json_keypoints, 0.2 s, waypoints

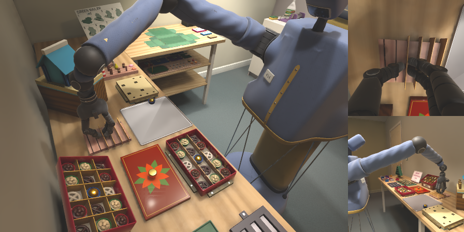R 931 -72 40, -7 0 -100, -97 -22 7, 7, tips 0 -15 177, 15 14 178, -15 14 178. Base. Camera 855 599 674, -26 -71 -65, -95 31 5
{"arm": {"points": [939.5, -71.1, 160.2, 944.5, -68.7, 39.5, 918.4, -74.7, 41.3], "thumb": [0.0, -15.4, 176.8], "index": [15.2, 13.8, 178.2], "middle": [-15.2, 14.1, 178.3]}, "base": [0.0, 0.0, 0.000]}

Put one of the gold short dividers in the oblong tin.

{"arm": {"points": [939.2, -71.8, 160.6, 941.0, -70.1, 40.2, 921.3, -74.7, 41.6], "thumb": [0.0, -10.4, 176.8], "index": [15.2, 8.8, 178.2], "middle": [-15.2, 8.1, 178.3]}}
